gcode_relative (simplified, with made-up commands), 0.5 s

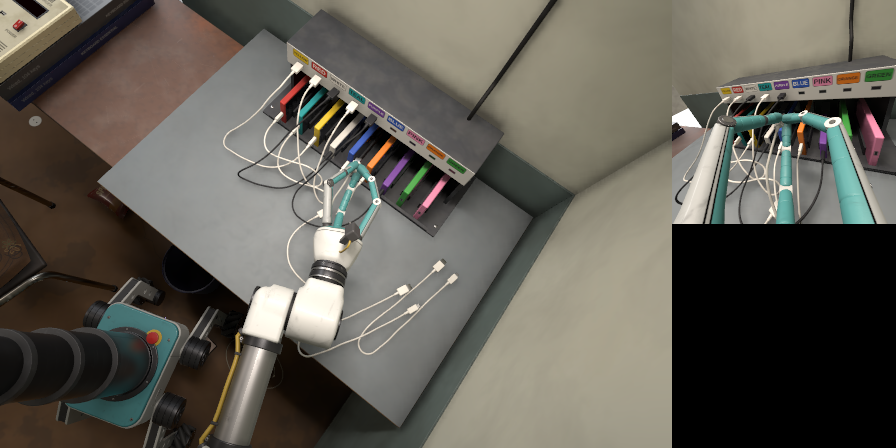R 527 -445 146, 98 7 -16, -5 -75 -66, 0, tips 0 -9 198, 3 0 197, -3 7 199. Base. Camera 180 -464 841, 32 3 -95, 33 -94 8

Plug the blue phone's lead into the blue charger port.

G91 G1 X-39.9 Y42.1 Z-17.3 A-17.1 B4.8 C6.0 S5.9
